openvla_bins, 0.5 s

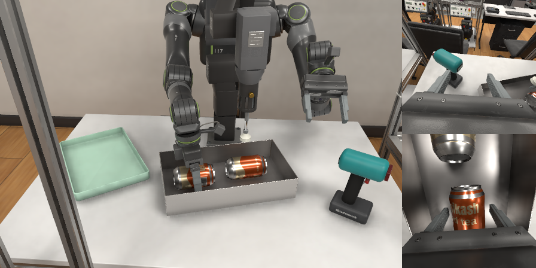R -18 125 981, 12 87 47, 19 45 -87, 89. L 325 -43 878, -7 90 -44, -100 -4 7, 80. Camera 657, -1 -85 -53

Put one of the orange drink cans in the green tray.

129 131 130 127 128 128 196 128 128 128 128 128 128 185
